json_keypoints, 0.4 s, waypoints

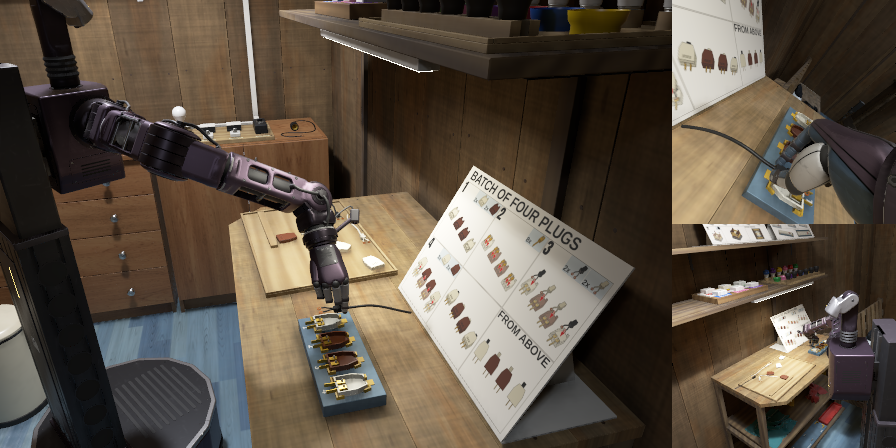R 208 -710 59, 10 -10 -99, -57 -82 3, 1, tips 13 29 104, 13 47 106, 6 38 52, -8 35 47, -18 35 43. Base. Camera -348 -1250 587, 64 64 -42, 70 -72 -2
{"arm": {"points": [195.8, -697.6, 178.1, 213.4, -701.7, 59.0, 201.8, -718.7, 59.7], "thumb": [12.6, 29.4, 104.3], "index": [13.4, 47.3, 105.8], "middle": [5.7, 37.9, 52.4], "ring": [-8.5, 34.8, 47.3], "little": [-18.1, 34.9, 43.2]}, "base": [0.0, 0.0, 0.000]}

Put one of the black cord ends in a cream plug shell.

{"arm": {"points": [196.0, -697.4, 171.2, 213.4, -701.9, 52.1, 202.1, -718.4, 52.8], "thumb": [13.6, 38.2, 101.6], "index": [15.0, 37.6, 102.6], "middle": [5.7, 37.9, 52.3], "ring": [-8.7, 34.1, 47.9], "little": [-17.8, 34.9, 43.3]}, "base": [-0.1, 0.0, 0.000]}
